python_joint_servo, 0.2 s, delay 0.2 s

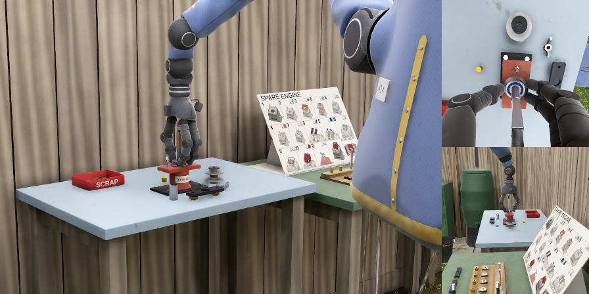R joints 9 121 -47 108 -46 20 -16, 394 -836 897, 1 3 -100, -44 90 2, 38, tips 0 -32 177, 15 29 178, -15 28 178. Torso joints 648. Base. Camera 773 1176 1322, -24 -95 -19, -97 24 1
arm.servo_j([0.149, 2.111, -0.819, 1.880, -0.798, 0.349, -0.281])
arm.gripper.move(0.038)
arm.move_thumb(0.000, -0.032, 0.177)
arm.move_index(0.015, 0.029, 0.178)
arm.move_middle(-0.015, 0.028, 0.178)
torso.move(0.648)
base.move(0.000, 0.000, 0.000)

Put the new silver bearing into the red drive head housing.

arm.gripper.move(0.045)
arm.move_thumb(0.000, -0.035, 0.177)
arm.move_index(0.015, 0.033, 0.178)
arm.move_middle(-0.015, 0.034, 0.178)
